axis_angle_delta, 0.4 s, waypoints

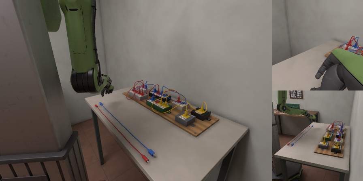R 440 -138 902, 34 39 -86, 85 -52 10, 13, tips 15 27 124, 15 66 125, 6 44 74, -10 40 66. Base. Camera -453 -325 1258, 93 -5 -36, -6 -100 -2

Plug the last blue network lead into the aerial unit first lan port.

position: -0.6 4.5 -5.0; rotation: 0.88 0.09 -0.47 12.6; gripper: 1.3; thumb: 0.0 0.0 0.0; index: -0.1 0.1 0.0; middle: 0.0 0.0 0.0; ring: 0.0 0.0 0.0
